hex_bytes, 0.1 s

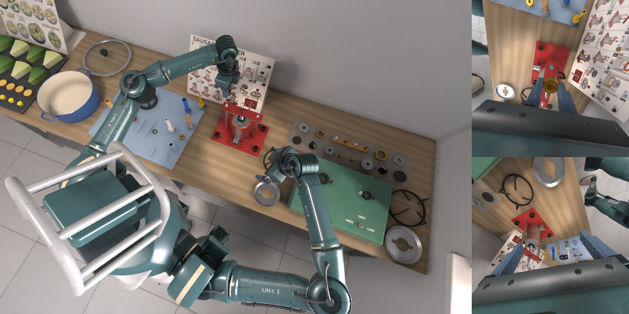R 130 755 262, -27 91 33, -62 10 -78, 110. L -20 756 564, 0 100 -1, 37 1 93, 28. Base. Camera 1081, 2 93 36, 100 -2 0

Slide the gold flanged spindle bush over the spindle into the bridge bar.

800800800800800800000800800800800800800FFF82876C803
